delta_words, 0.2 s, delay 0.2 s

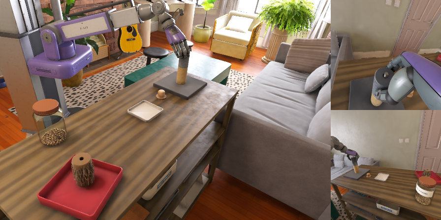R 123 383 1077, 40 90 13, 32 0 -95, 44, tips 15 16 122, 21 75 123, 4 75 123, -13 69 120, -28 70 108. Base. Camera 568, 4 56 83, 100 -7 0

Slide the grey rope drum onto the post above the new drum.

R left 3 up 6 near 1 tipaway 0 open 10t500493500i500507500m500506500r500507500l500505500 B500500500
